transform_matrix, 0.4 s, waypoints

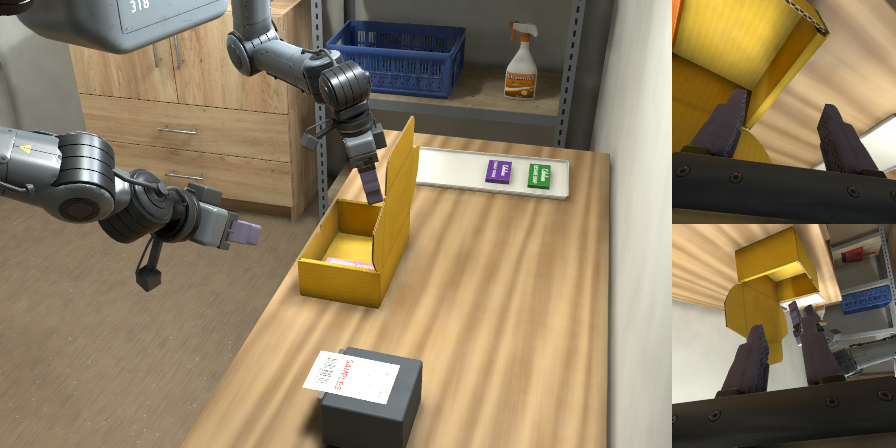R 312 -159 229, 3 81 -58, -100 2 -1, 33. L 291 237 108, 16 18 -97, -63 78 4, 69. Base. Camera 923 -836 784, -47 71 -52, 84 54 -2
right matrix: -0.003 -1.000 0.028 0.312 -0.581 0.025 0.813 -0.159 -0.814 -0.013 -0.581 0.229; gripper: 0.033
left matrix: -0.765 -0.625 0.155 0.291 -0.601 0.779 0.180 0.237 -0.233 0.044 -0.971 0.108; gripper: 0.069
base: 0.000 0.000 0.000

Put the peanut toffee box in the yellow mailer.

right matrix: -0.004 -1.000 0.028 0.312 -0.581 0.025 0.814 -0.158 -0.814 -0.013 -0.581 0.229
left matrix: -0.504 -0.861 0.072 0.269 -0.822 0.503 0.267 0.357 -0.266 0.076 -0.961 0.120; gripper: 0.073
